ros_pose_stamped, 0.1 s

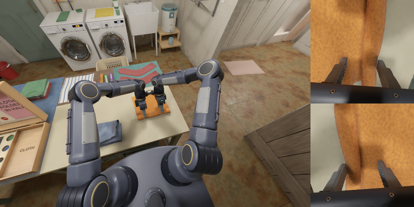R 452 -180 848, -35 0 -94, 94 0 -35, 60. L 447 -54 848, -37 0 -93, -93 0 37, 58. Base. Head -16 56. Camera 40 -21 1557, 54 -16 -83, -28 -96 0
right_pose: {position: {x: 0.4517, y: -0.1805, z: 0.8480}, orientation: {x: -0.695, y: -0.696, z: 0.125, w: 0.127}}
right_gripper: {position: 0.0600}
left_pose: {position: {x: 0.4468, y: -0.0536, z: 0.8481}, orientation: {x: 0.695, y: -0.694, z: -0.133, w: 0.132}}
left_gripper: {position: 0.0578}
base: {forward: 0.0000, left: 0.0000, turn_left: 0.000}
head: {pan: -0.282, tilt: 0.971}

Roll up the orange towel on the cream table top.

right_pose: {position: {x: 0.4555, y: -0.1799, z: 0.8454}, orientation: {x: -0.691, y: -0.695, z: 0.142, w: 0.143}}
right_gripper: {position: 0.0506}
left_pose: {position: {x: 0.4517, y: -0.0529, z: 0.8449}, orientation: {x: 0.692, y: -0.691, z: -0.148, w: 0.150}}
left_gripper: {position: 0.0479}
base: {forward: 0.0000, left: 0.0002, turn_left: 0.000}
